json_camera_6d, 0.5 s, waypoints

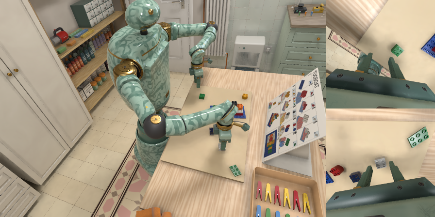R 279 161 917, 13 72 68, -12 69 -71, 48. L 215 -159 1229, 12 73 68, 13 66 -74, 46. Base. Camera 834, -13 -72 -68
{"right": {"position": [0.279, 0.161, 0.917], "rotation": [0.984, -0.015, -0.179, -0.119, 0.692, -0.712], "gripper": 0.048}, "left": {"position": [0.215, -0.159, 1.229], "rotation": [0.984, -0.175, 0.011, 0.126, 0.664, -0.737], "gripper": 0.046}, "base": [0.000, 0.000, 0.000]}

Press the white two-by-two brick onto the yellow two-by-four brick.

{"right": {"position": [0.283, 0.178, 0.934], "rotation": [0.985, -0.021, -0.172, -0.110, 0.692, -0.713], "gripper": 0.048}, "left": {"position": [0.215, -0.159, 1.229], "rotation": [0.984, -0.175, 0.011, 0.126, 0.663, -0.737], "gripper": 0.046}, "base": [0.000, 0.000, 0.000]}
